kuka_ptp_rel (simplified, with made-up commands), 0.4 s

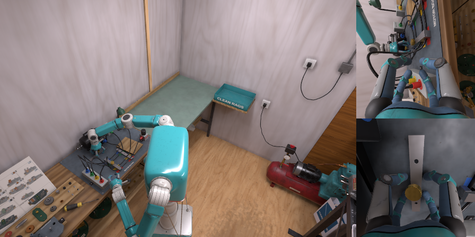R joints 75 31 -79 45 89 -75 -77, 605 -244 876, 1 0 -100, -25 97 0, 47, tips 0 -30 123, 30 0 123, 0 30 123, -30 0 123. L joints 15 30 -41 123 -137 39 -138, 385 16 945, 43 -84 -34, -79 -17 -59, 27, tips 0 20 123, 20 0 123, 0 -20 123, -20 0 123. Torso joints 494. Base. Camera -60 821 2226, 1 -76 -65, -100 -5 4

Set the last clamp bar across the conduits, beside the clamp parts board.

R: PTP_REL {A1 -0.04, A2 0.07, A3 0.01, A4 0.07, A5 -0.01, A6 0.01, A7 -0.01}
R: GRIP(30.8)
R: SET_thumb({thumb_x 0.0, thumb_y 6.8, thumb_z 0.0})
R: SET_index({index_x -5.7, index_y 0.0, index_z 0.2})
R: SET_middle({middle_x 0.0, middle_y -5.9, middle_z 0.0})
R: SET_ring({ring_x 6.4, ring_y 0.0, ring_z 0.0})
L: GRIP(26.7)
